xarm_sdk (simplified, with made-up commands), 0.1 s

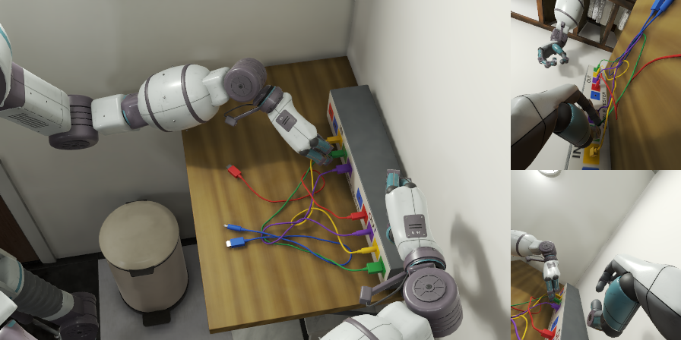R 776 -63 225, 16 67 -73, 9 72 68, 8, tips 24 38 133, 26 79 135, 9 55 93. L 729 199 57, 68 0 -74, -25 94 -24, 0, tips 21 -54 151, 31 -73 154, 8 -50 80. Base. Camera 418 -640 1205, 10 58 -81, 98 -18 -1
right.set_servo_cartesian([775.5, -63.2, 224.7, 136.7, 3.0, 169.9])
right.set_gripper_position(59)
right.move_thumb(24.3, 38.2, 133.1)
right.move_index(26.2, 78.9, 135.3)
right.move_middle(8.8, 54.7, 92.6)
left.set_servo_cartesian([728.6, 198.8, 57.1, -162.2, 39.3, -153.5])
left.set_gripper_position(0)
left.move_thumb(20.8, -54.1, 150.8)
left.move_index(30.5, -73.0, 153.5)
left.move_middle(7.8, -49.9, 80.4)
base.move(0.0, 0.0, 0.0)

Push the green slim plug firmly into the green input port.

right.set_servo_cartesian([776.0, -63.1, 223.9, 136.7, 2.9, 169.9])
right.set_gripper_position(61)
right.move_thumb(24.4, 37.8, 132.6)
right.move_index(26.0, 79.5, 135.3)
right.move_middle(8.8, 54.8, 92.6)
left.set_servo_cartesian([723.2, 197.9, 56.7, -162.3, 39.1, -153.6])
left.move_thumb(26.3, -67.1, 145.8)
left.move_index(29.8, -62.3, 149.6)
left.move_middle(7.9, -49.8, 80.2)
base.move(0.2, 0.0, 0.0)
